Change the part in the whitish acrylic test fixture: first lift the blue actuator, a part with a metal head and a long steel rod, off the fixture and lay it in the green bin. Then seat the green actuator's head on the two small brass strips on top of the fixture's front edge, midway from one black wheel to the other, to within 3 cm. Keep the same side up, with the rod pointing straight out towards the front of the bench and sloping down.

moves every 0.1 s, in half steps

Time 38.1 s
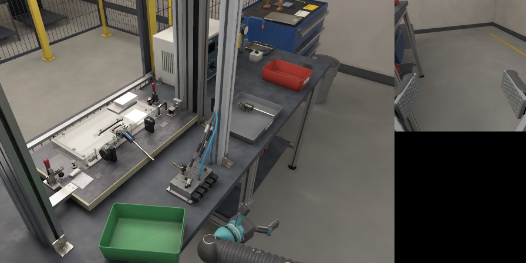C539 R559712409578507563563498422096e598695327

hold
R500494500
R500482500e500482500
R500466500e500464500
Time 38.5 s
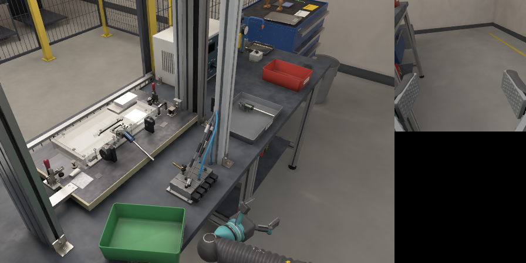C539 R559710409578507563563498422096e598693327

R500454500e500454500
R500446500e502456500
R500448500e502458500
R500458500e500458500
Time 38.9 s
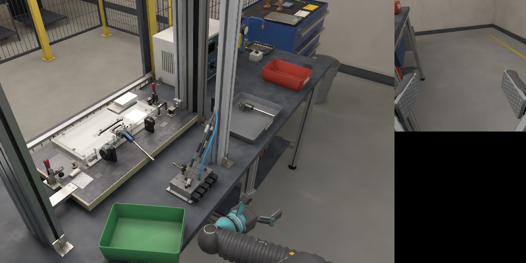C539 R559699409578507563563498422096e598684327

R500458500e500458500
R502460500e500458500
R502466500e500458500
R500480500e498466500
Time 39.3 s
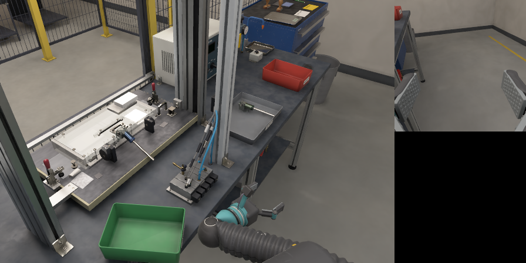C539 R559692409578507563563498422096e598675327

hold
hold
hold
hold
hold
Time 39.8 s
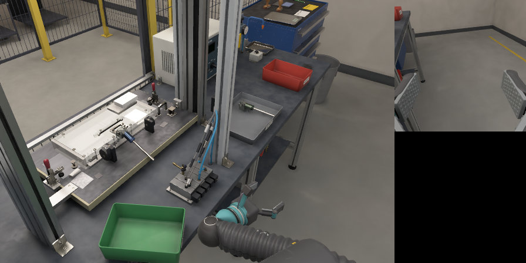C539 R559691409578507563563498422096e598673327

R494496502500498514500
R488494504503496530500
R478488506503494546500
R470482509505494560500
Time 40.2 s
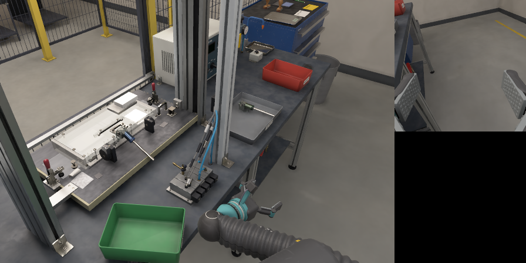C539 R556690410573521565564511424096e599673327

R458474511512496578500
R448466515518502590500
R438456521524508594500
R431448527532516595500
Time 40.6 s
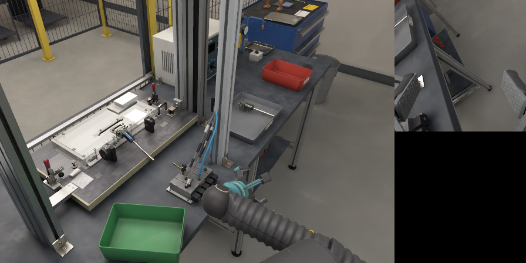C539 R546683413551552568542554427096e598673326

R423444530538522595500
R419442530540524593496
R417442528536526593500
R417444528532526595490
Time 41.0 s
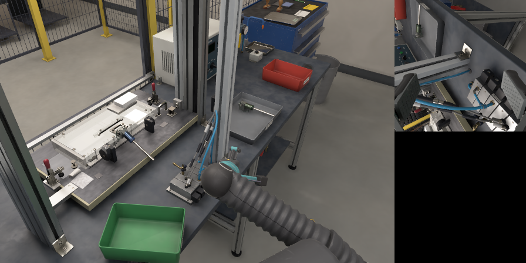C539 R529670418525559577481581444096e592672329

R415448528524528598500
R415452528518528600484
R415460528508530602500
R419466528500530600494
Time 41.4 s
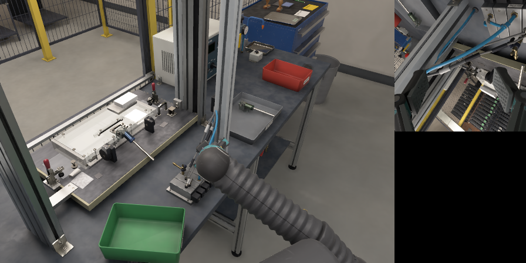C539 R511660424499558581421549464079e586671333

R421474530492530598500
R421480530486532598494
R425488532478534596500
R427494534470534595493
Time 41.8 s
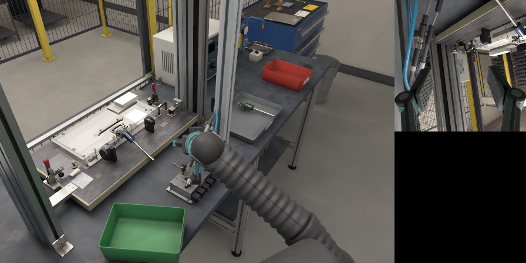C539 R494656430477558578403481485067e577670338

R431500535464536593500
R433506537460538589494
R437510539454538585500
R441512541450538583496
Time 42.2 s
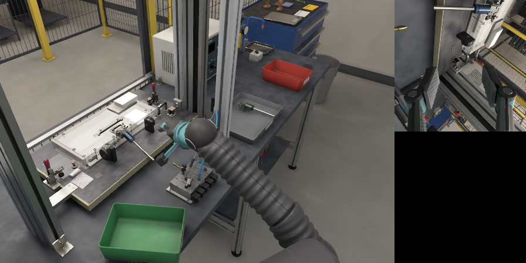C539 R480656437458559569435427524054e569671345

R447514541448540581500
R449518541444540579500
R453518543442540577500
R455520545440538573500
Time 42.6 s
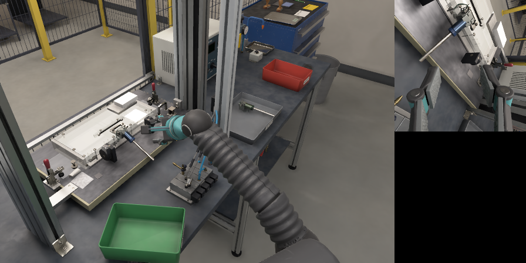C539 R469659446443558559494426567050e563672352

R457520543439536569500
R457520541441532563500
R459522539445526553500
R461524539451522545500
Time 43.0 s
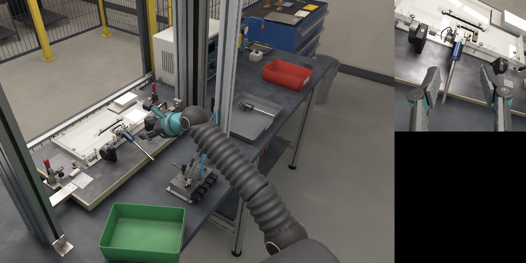C539 R460663454431553550538468587050e557674360

R463524537461518535500
R463522531471512525500
R469520525482508514500
R476514517492504508500
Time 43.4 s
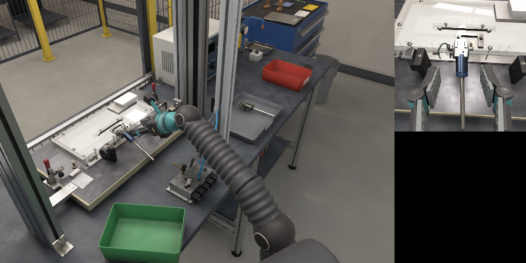C539 R452668461426551545550497586050e552677367

R488508506
hold
hold
hold
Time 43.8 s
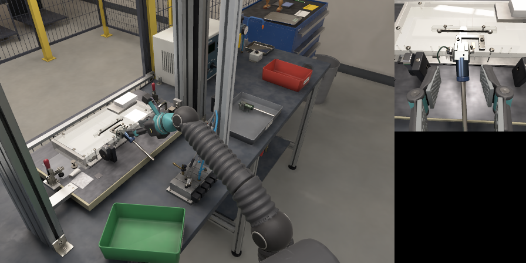C539 R451669462426550545551499586050e551677368

hold
R490520508
R480540516498500500500
R472552523
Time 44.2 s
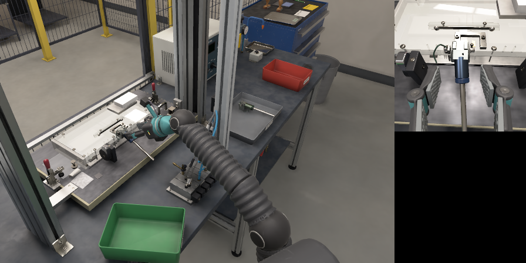C539 R448675464426550544551499586050e550678369

R474546521
R476542519500500498500
R478534514
R482524510500500500500
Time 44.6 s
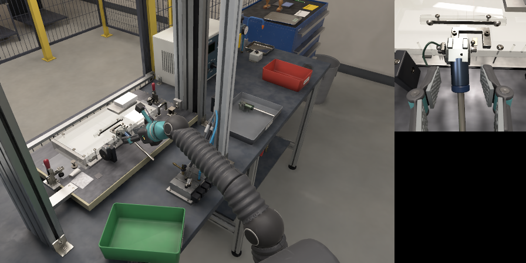C539 R443682467426551544551499586050e547680372

R488520508
R494508504
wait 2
R502500500500500500460
R502500500500500500460
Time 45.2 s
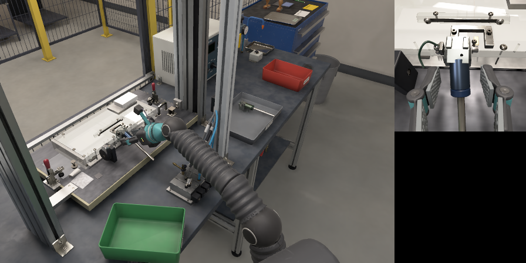C539 R442685469426551544551499586050e546680373

R500498500500500500460
hold
R500500500
R502500500500500500460
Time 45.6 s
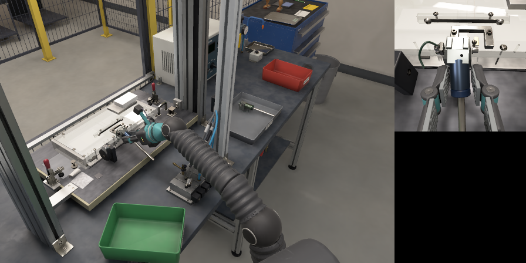C539 R442685469426551544551499586023e546680373

R502500500500500500473
hold
hold
hold
R504478492
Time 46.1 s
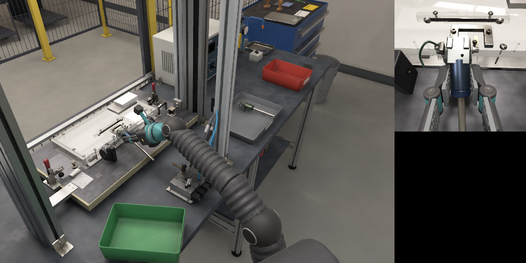C539 R442685469426551544551499586022e546680373

R510456482500498500500
R517442456498496496500
R521448430496494494500
R522458402494490492500
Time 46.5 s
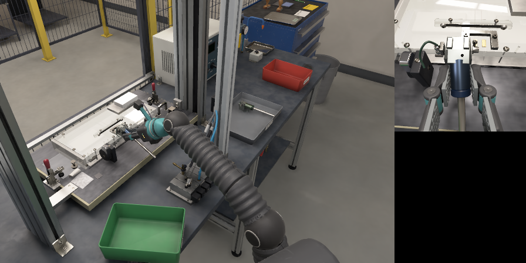C539 R445675460426553542549499587022e548678369

R522474386494488490500
R519484376496486492500
R517486374496486496500
R515490374498484500500
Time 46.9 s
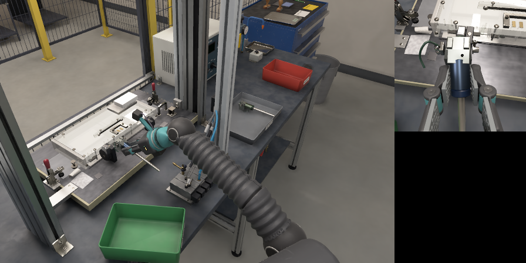C539 R449671435426558533540499591022e558673355

R515492374500482502500
R517496376500482502500
R517504378500480498500
R518520386498480490500
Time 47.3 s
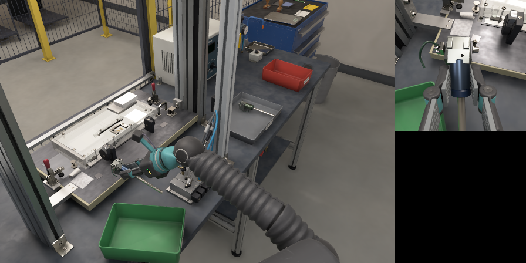C539 R453671409422557524529499596022e572670342

R520532398496482480500
R518540418493486470500
R517542434491490466500
R513538452491492468500
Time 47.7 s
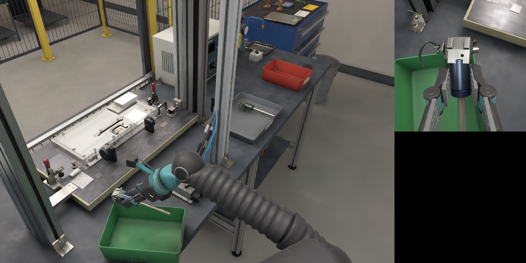C539 R457678390432571514519498598022e576670339

R511532466493494474500
R507526476496496480500
R504518484498498486500
R502508492498500492500
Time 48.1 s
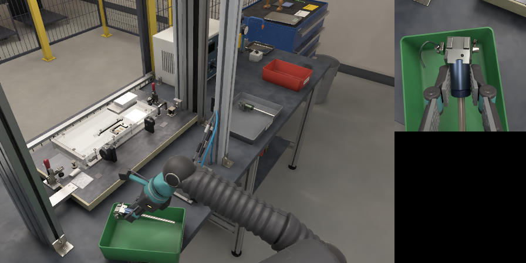C539 R458684384443581510515499599022e574670340

R502502498498500496500
hold
hold
hold
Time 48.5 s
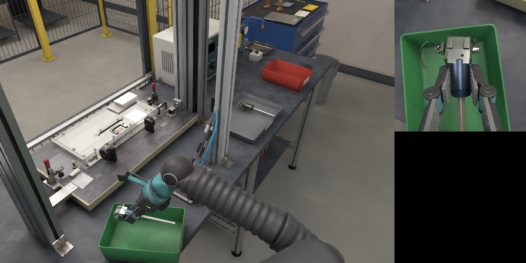C539 R459684384444583509515499599022e573670340

R498518498
R496540496
R496552496
R498552498
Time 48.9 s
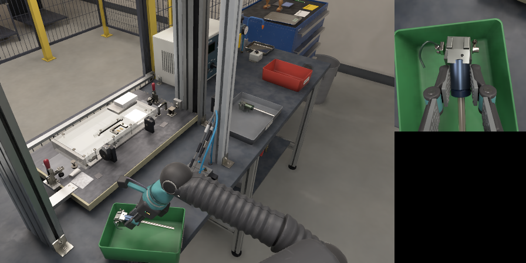C539 R458690384444582509515499599022e575670339

R500548498
R500542498
R502534500
R502528500
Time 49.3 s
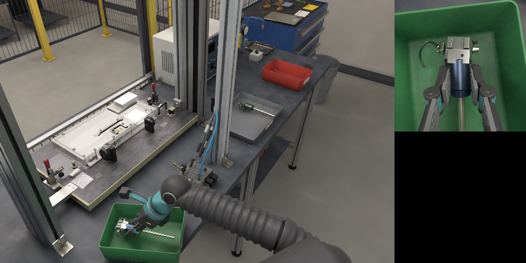C539 R458701383444582509515499599022e577670339

R502520500
R500514500500500498517
R500508500
R500502500
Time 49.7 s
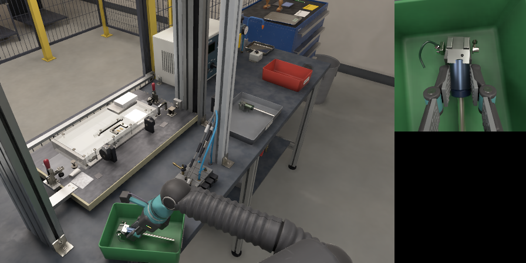C539 R458704383445583509515499599022e577670338

hold
hold
hold
hold
hold
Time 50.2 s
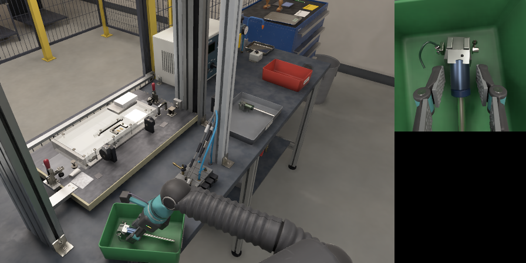C539 R458704383445583509515499599040e577670338

R504476500502500502500
R510450498
R518422492500500508500
R526406487500498514500
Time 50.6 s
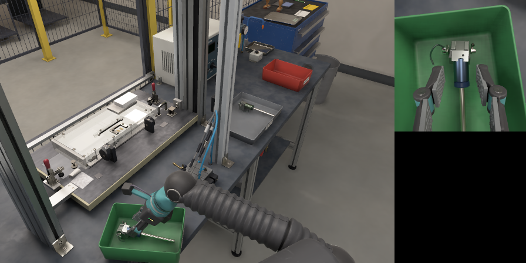C539 R460692382442581510515499599040e578670338

R542390483502498522500
R554388483503500530500
R570394489503502536500
R582404504503504538500
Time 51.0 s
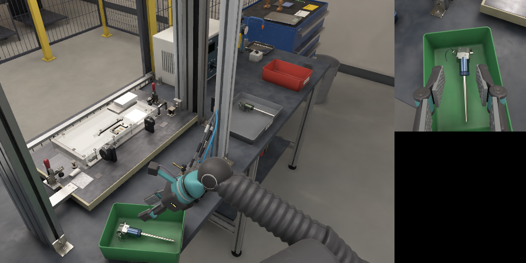C539 R473670380425565511516501599040e590672331

R591420532503508532500
R591440558500514522500
R588460582498516510500
R584474596498518502500
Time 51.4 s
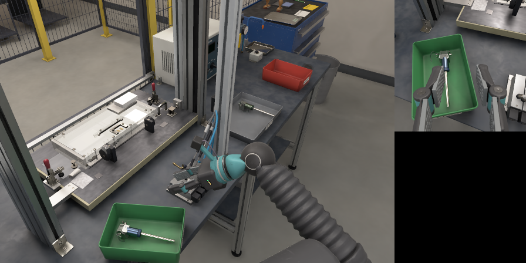C539 R492658393418554518524504597040e595674319

R578486606498520498500
R576492608496520496500
R576498610496520494500
R576502610496520492500
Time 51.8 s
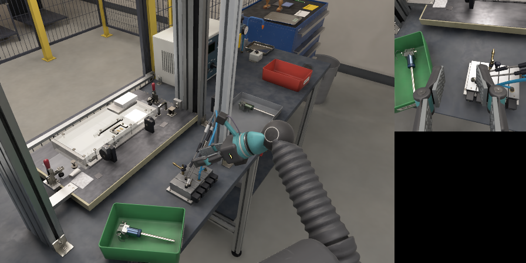C539 R508656415422557528537505593040e584672320

R578504608496520494500
R582506608496520496500
R584508604498520500500
R584512604500520500500
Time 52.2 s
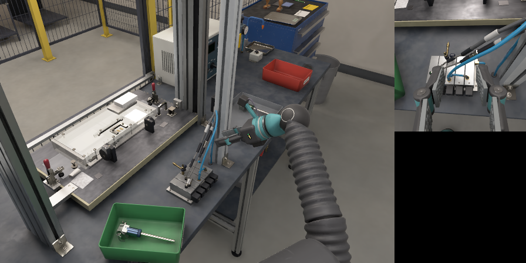C539 R525656437427558537550507587040e577671331

R584514604500520502500
R584518606500518502500
R580520608500518502500
R576522610500518502500
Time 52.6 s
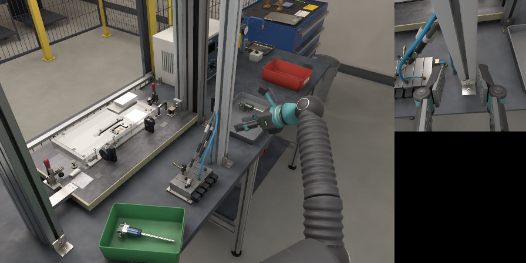C539 R542659459432557546560508580040e576670344

R570526613500520502500
R568530615502520500500
R562532617500520498500
R560536617500522498500
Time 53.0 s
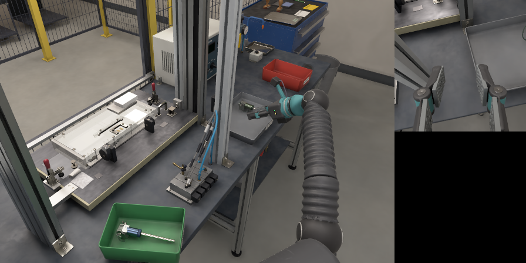C539 R556665482438557555570508571040e579673362

R556540617498524498500
R556544617498526498500
R557550619496528496500
R552552615496530496500
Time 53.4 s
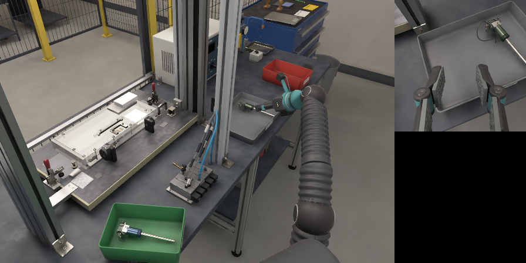C539 R568674506450559564582508557040e583679381

R546554609494532496500
R538554599494530496500
R530554589496524496500
R520550580498520496500
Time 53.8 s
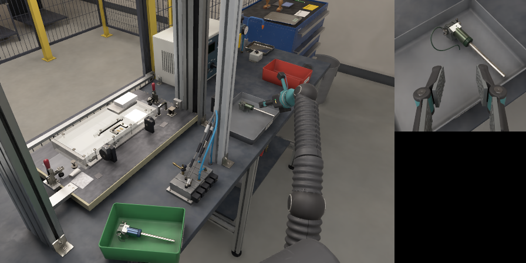C539 R576684526464563569591508540040e584689398

R509544566498514498500
R503536554498508500500
R501526540500504500500
R499520530
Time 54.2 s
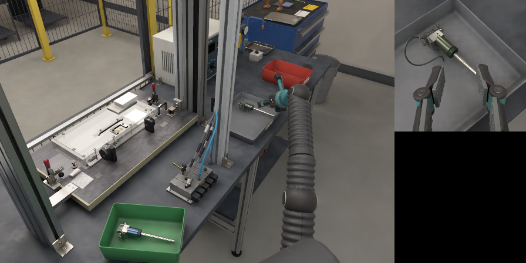C539 R576691536468564570593507535040e585699410

R498508514
R500506506500502500500
hold
hold
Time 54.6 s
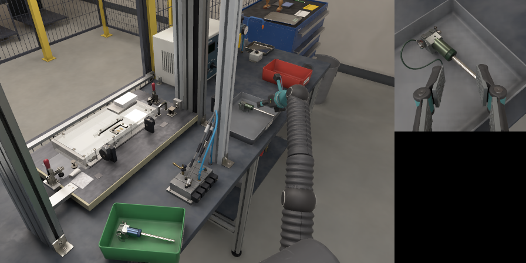C539 R576692537469564571594507534040e584700412

R500500500
R498506506
R498520518500498500500
R499532526
R499536526
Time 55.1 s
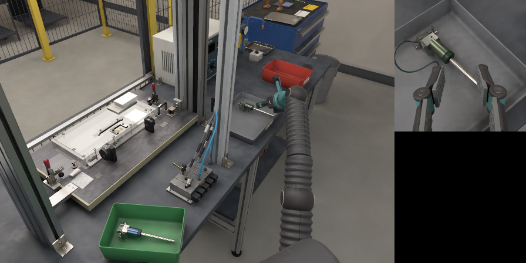C539 R576696541469564570593507535040e585703415

R496534522500500498500
R496532516
R498528510
R500520504
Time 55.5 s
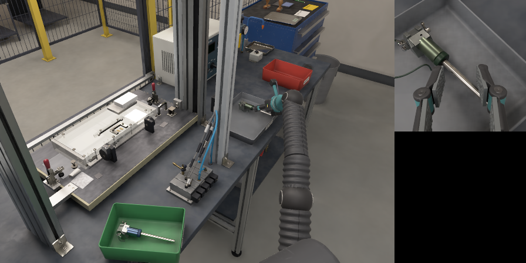C539 R575702544469564570593507535040e584704416

R496514498
R490504490
R484498484
R482500478
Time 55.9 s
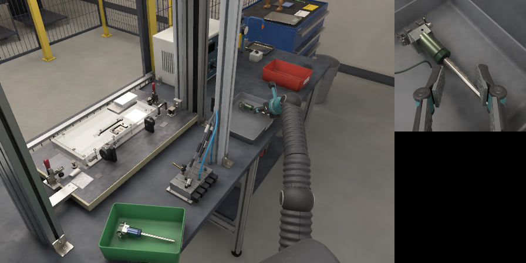C539 R574704543469564570593507535040e583700411

R477500472
R475500471
R471500471
R467500471
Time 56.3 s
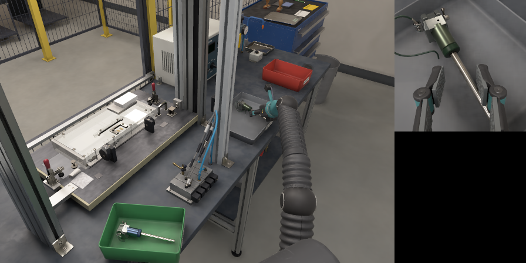C539 R569704537469564571593507535040e580692403

R465500473
R465500477
R470500481
R474498485
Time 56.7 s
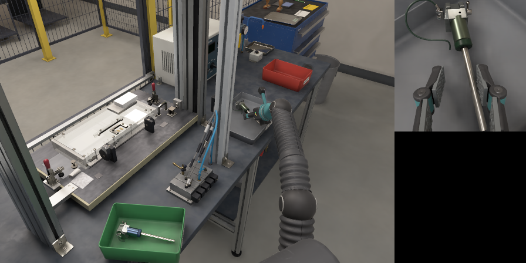C539 R561704532469564570593506535040e577688397

R488498494
R502500506
R508500520
R501500532
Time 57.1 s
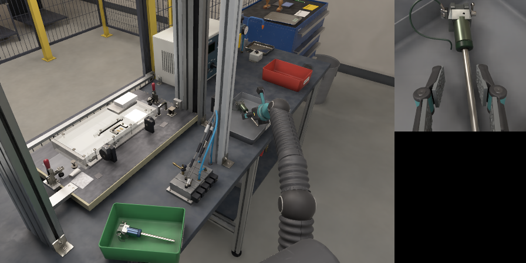C539 R561704533469564570593506535040e577688398

R491500540
R485498544
R485498542
R487500536
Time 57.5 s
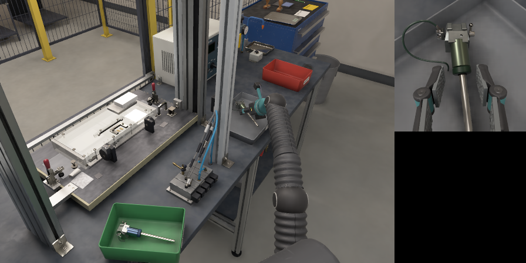C539 R558704541469564570593507535040e576697409

R490498522
R496500510
hold
hold
